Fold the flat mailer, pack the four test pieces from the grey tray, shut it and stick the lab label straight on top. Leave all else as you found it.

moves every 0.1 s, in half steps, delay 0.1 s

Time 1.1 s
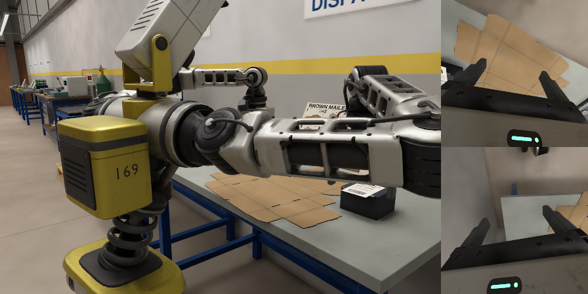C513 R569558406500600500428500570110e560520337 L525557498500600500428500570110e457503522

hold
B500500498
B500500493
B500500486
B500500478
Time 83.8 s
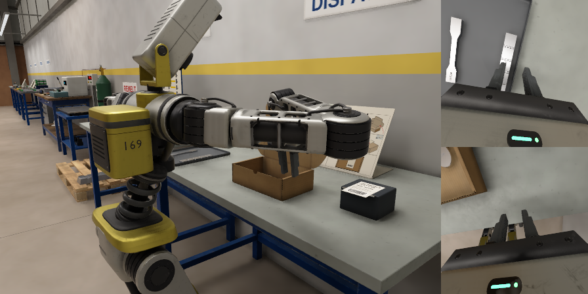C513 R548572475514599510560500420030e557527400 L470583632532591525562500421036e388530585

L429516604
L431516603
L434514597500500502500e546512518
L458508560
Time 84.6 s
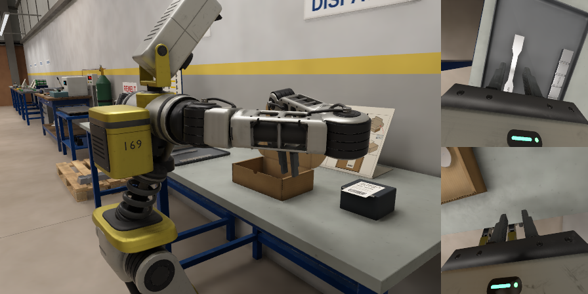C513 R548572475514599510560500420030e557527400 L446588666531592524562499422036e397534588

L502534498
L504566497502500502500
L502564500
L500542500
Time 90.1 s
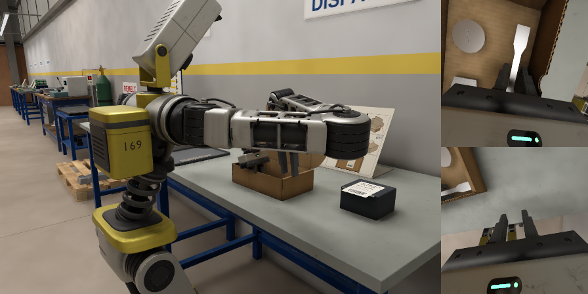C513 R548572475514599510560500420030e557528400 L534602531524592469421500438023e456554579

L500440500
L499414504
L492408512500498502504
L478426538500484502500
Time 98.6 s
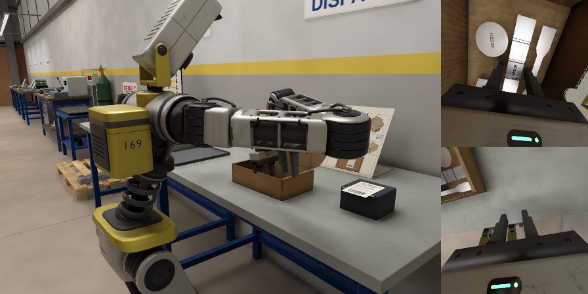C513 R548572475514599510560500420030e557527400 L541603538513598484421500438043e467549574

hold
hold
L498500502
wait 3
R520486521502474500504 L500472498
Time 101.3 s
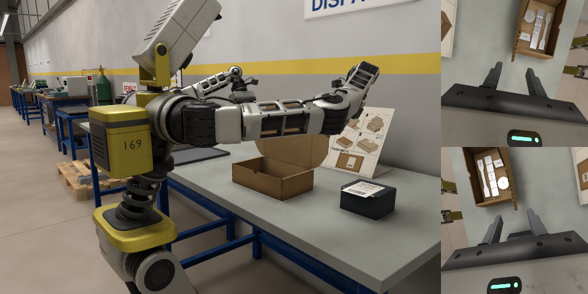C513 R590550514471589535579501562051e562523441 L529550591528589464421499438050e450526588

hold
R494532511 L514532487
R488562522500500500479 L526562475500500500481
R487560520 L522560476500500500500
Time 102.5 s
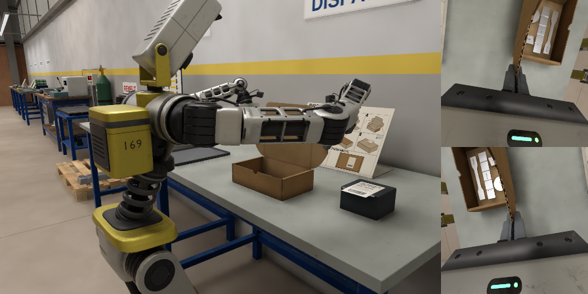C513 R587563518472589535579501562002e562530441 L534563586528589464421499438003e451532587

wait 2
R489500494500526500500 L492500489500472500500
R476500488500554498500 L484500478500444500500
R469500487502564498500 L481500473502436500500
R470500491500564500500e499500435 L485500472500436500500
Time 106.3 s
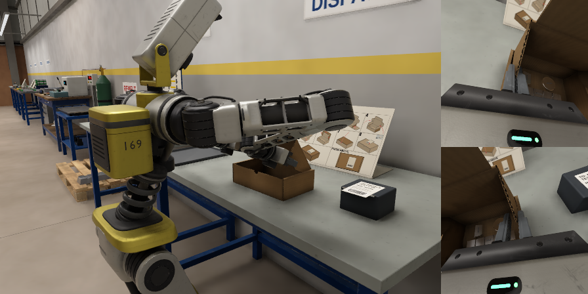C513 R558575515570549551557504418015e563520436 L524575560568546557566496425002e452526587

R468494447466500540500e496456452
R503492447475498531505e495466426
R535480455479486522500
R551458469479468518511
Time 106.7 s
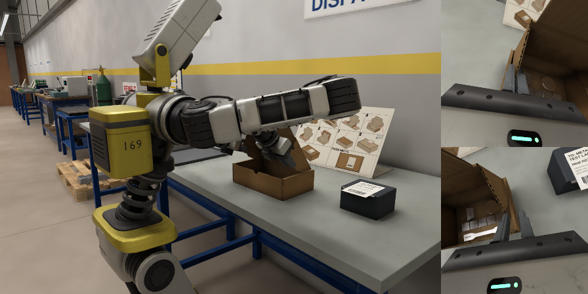C513 R555573504554575539558501418020e562513426 L524575560568546557566496425002e452526587

R554442486479452518500e474468411
R551434499478446516500e478468445
R545430512476442514517e488470488
R537424526472438513500
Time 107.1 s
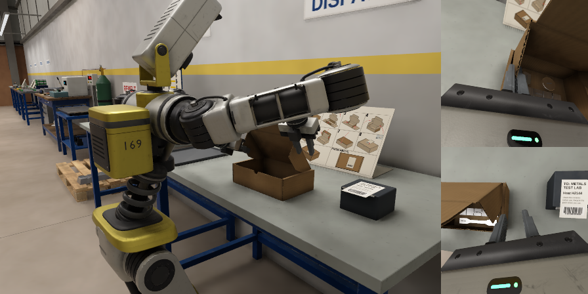C513 R566562501533585541579498439031e557506408 L524575560568546557566496425002e452526587

R529422538468434512516
R517426550465430510500
R505434562467430506511
R491446577470430501500
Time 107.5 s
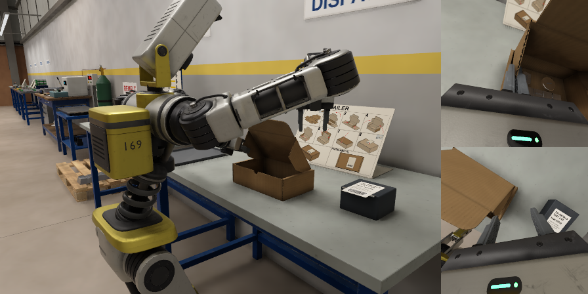C513 R572544511504596527600498491075e558499422 L524575560568546557566496425002e452526587

R480458583473430497510
R471470580475436494500
R464482573479446496500
R450498564487464498500
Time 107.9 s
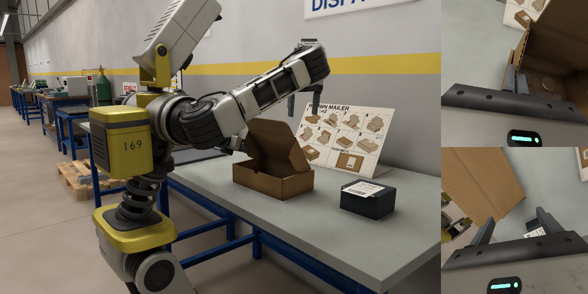C513 R567535528497600506592500540085e552495453 L524575560568546557566496425002e452526587

R441514555494478499500
R438520550496484499500
R438522550496484499500
R435522548496484501500
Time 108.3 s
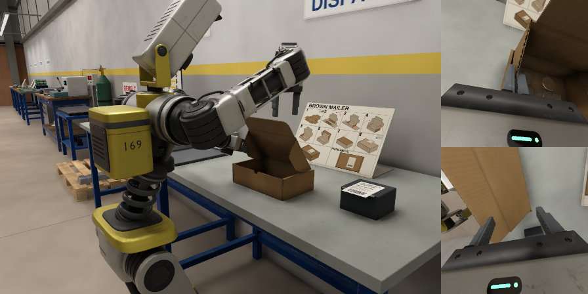C513 R554538540497600500583502556085e545496469 L524575560568546557566496425002e452526587

R441524535498486500500
R452526506e500496500
R464530482500498500500
R471534475
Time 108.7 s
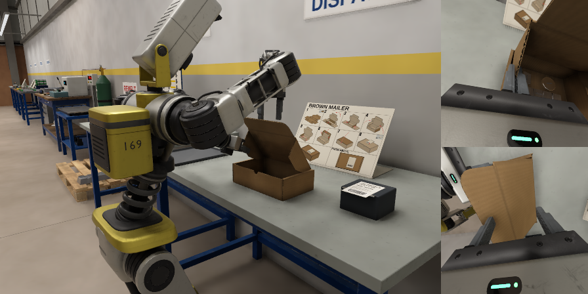C513 R542543545498600498578503562085e540497475 L524575560568546557566496425002e452526587

R474542478
R479550483
R488554488
R497552496
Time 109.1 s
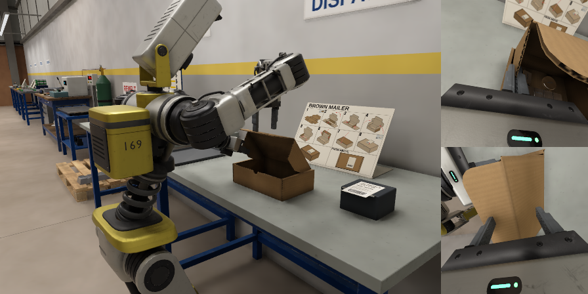C513 R537552541498600498578503562084e545498470 L523575559568546556565496424003e452526587

R504548501498500500493
R509542505
R509536507500500500482
R509536505500500500500
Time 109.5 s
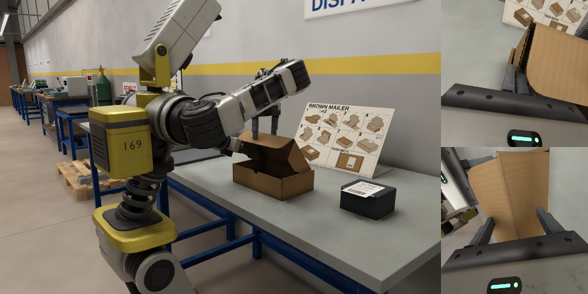C513 R538559541496600497578505563086e546502471 L523576559568546557565497424002e452527587

R504530501500500498478
R502512500503500495500
hold
hold
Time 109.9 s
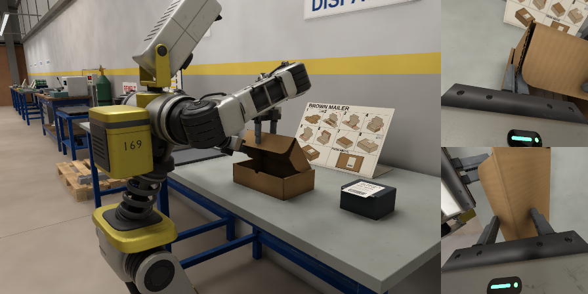C513 R538562542497600498578504563065e546504471 L524575560567548557566496425002e452526587

L502496500502500498513
hold
R500508500500500500500
L500500498
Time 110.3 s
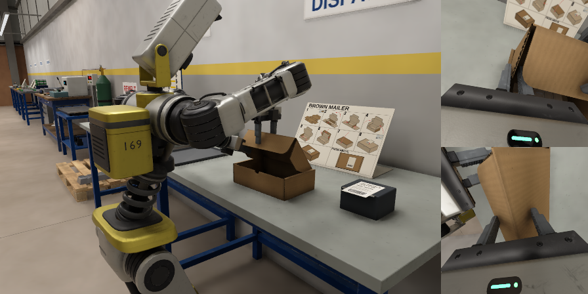C513 R538562541497600498578503563065e547504471 L524575560567547557566496425015e452526587

L497500496498500502500
L478500481485500519500
R500508500 L451500466468500540500
L441494486466500540500
L443494524473500531500
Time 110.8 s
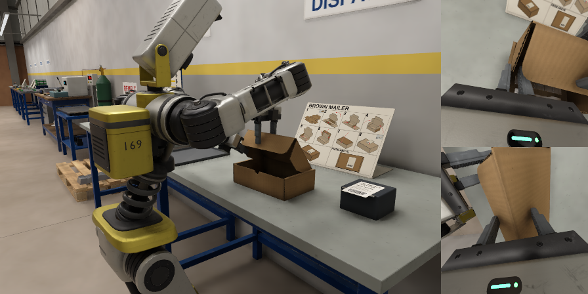C513 R538562541497600498578504563065e547504471 L519574556560561552567497426015e450524588

L448486554482510523500
R502506502500500500497 L453474569487522520500
R500512500505500493500 L453468577489528520500e365480503
R498518498512500486496 L451466580491528520500
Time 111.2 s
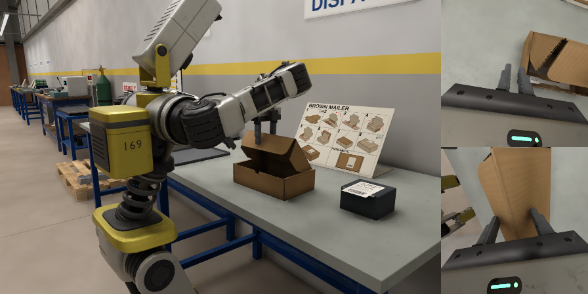C513 R538563541498600498578503563063e547504471 L507571566549579537561499421015e426519593

R498524498519500478500 L442466577490528522500
R497530496522500474496 L436468574486526527500
R495532495523500470500 L454478549491518520500
R495536493523500470500 L483492517
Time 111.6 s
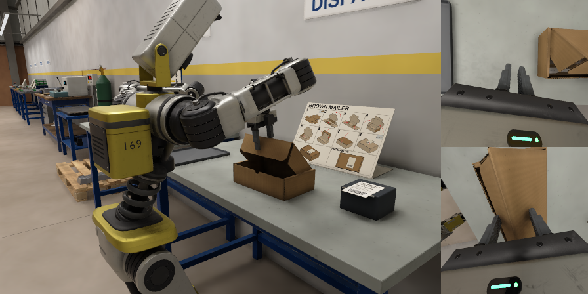C513 R537567540513599510577484562058e549501466 L495563583541589520544500410015e403518590

R495536493523500470500 L498500502500502502500
R493538493523500472500
R490540492523500472500e486490515
R490540492522500474500
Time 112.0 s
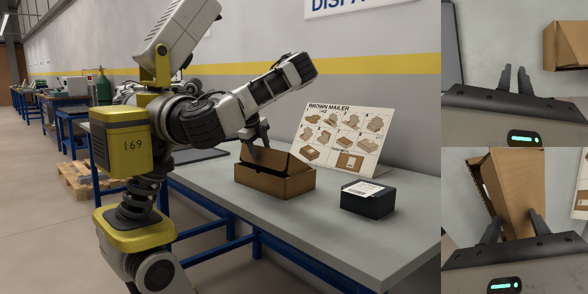C513 R535573539532591525571460557058e548498465 L492562585539590518541500409015e401518590

R495526495513498483500
R498512498
R500504500500500498500
hold
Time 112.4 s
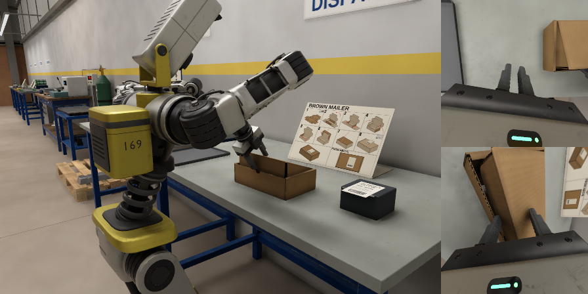C513 R534579538545581537563442551058e546498468 L492562585539590518541500409015e401518590

hold
R500500498488500514500
R499496496477500528500
R499492496472500535500
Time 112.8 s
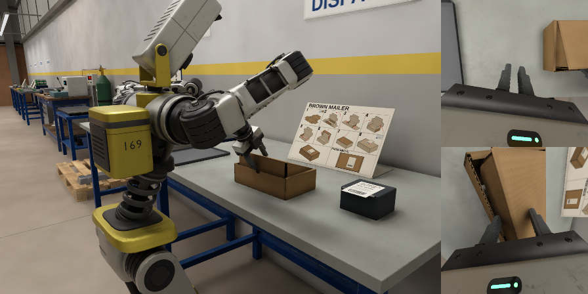C513 R533579537543584534565445553058e546498467 L492562585539590518541500409015e401518590

R497492496473500533517
R490500492480500526500
R486508488489498516500
R488518490493500509500 L500500500
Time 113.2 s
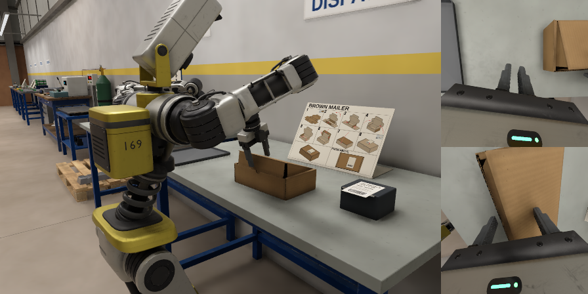C513 R532578536522596517575472560075e549500465 L493562585539590518541500409015e401518590

R488532492493500507500
R491536493493500507500
R493534495493500509500
R498524498
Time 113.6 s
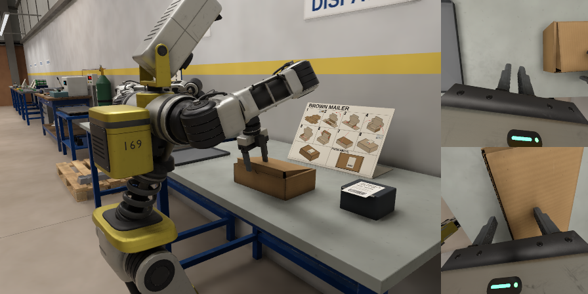C513 R530584534516598513576479562076e550504466 L493562585539590518541500409015e401518590

R498518498
hold
R500502500
R500484500
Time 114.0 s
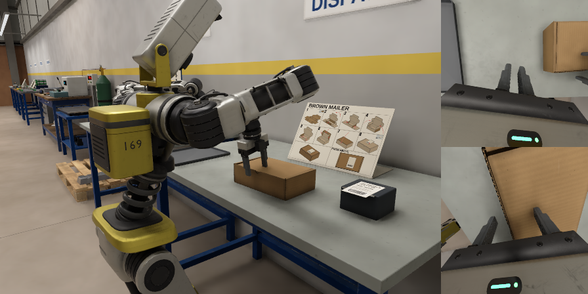C513 R530587534514598512576482562076e550507467 L493562585539590518541500409015e401518590

R506468497500504502489
R530460474507522507500
R552462448515544514489e532476415
R564462436517554517500
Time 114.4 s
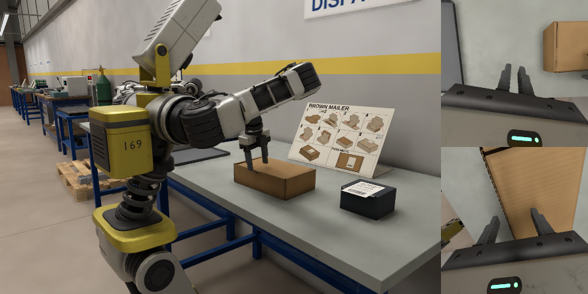C513 R532582532513598512581483556065e552504462 L492562585539590518541500409015e401518590

R566462436517554517488
R566464436517554515500
R566466436517556515489
R566466436517556517500
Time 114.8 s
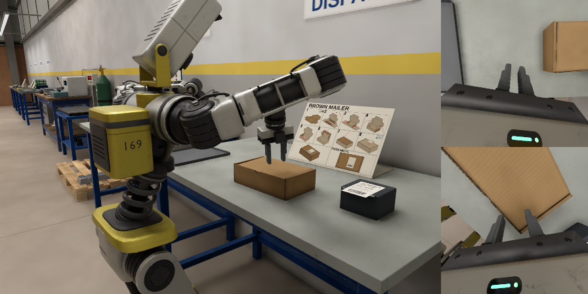C513 R547573518507597522598489517041e559501438 L493562585539590518541500409015e401518590

R561468441515550516500
R538480463510530508500
hold
hold
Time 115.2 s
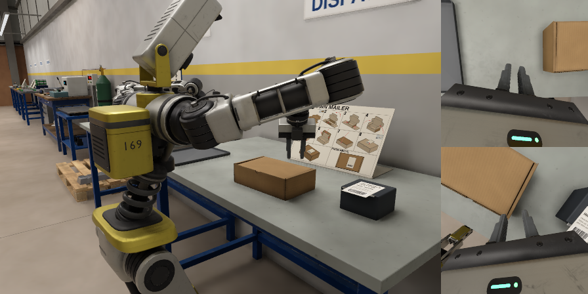C513 R559567506506595531598500482030e559504418 L493562585539590518541500409015e401518590

hold
R526498463500478478517e491496461 L532504486501524506500
R552498426500458455534 L564508473500550512500
R560498412501450449500 L577508466503558516500
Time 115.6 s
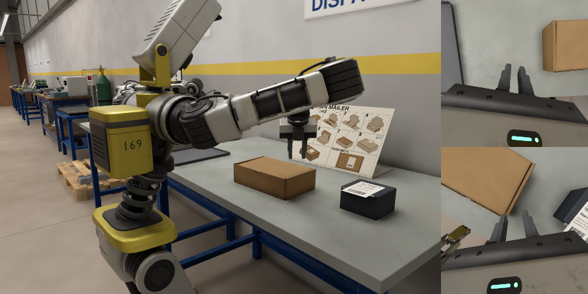C513 R561567503510594531599493488038e558503415 L495562584539591515534501406015e404518590

R559500417499448449505 L576508468502558514500
R558504425498454454500 L572510471502558514500e593482500
R559510429499462462500 L572508471502558514500
R562516434500466465500 L574508471502560514500
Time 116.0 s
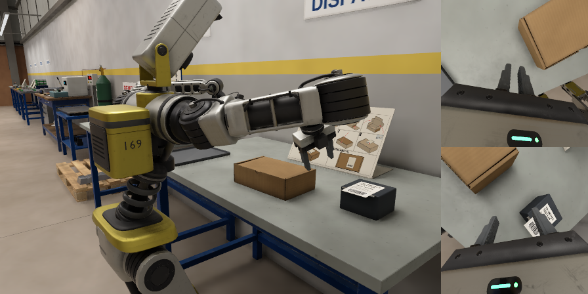C513 R572567487530587539590461520069e551512392 L510564578532595502496503400015e424514592

R562520438500468467500 L572510471502560514500
R563522442499470470500 L570510471502558514500
R557520445499474472500 L566506472502554512500
R535512466499484482500 L542504483501534508500
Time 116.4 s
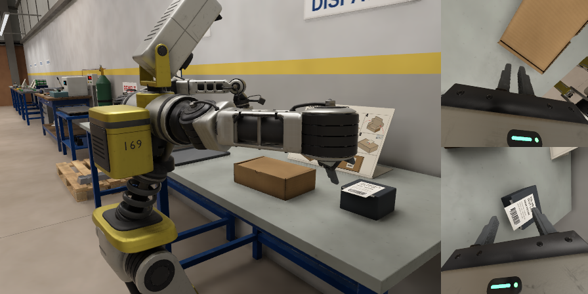C513 R588571471541577549566438542069e541523377 L528566571518598491448501415015e447514588

R512504488 L513502496500512502500
hold
hold
R511524516502500502500
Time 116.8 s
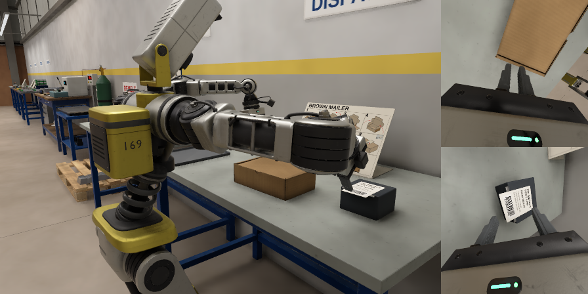C513 R592572467543574552558433547069e538526373 L533567569513599488435499424015e454514585

R522546533
R522544533
R516528520
R508514511
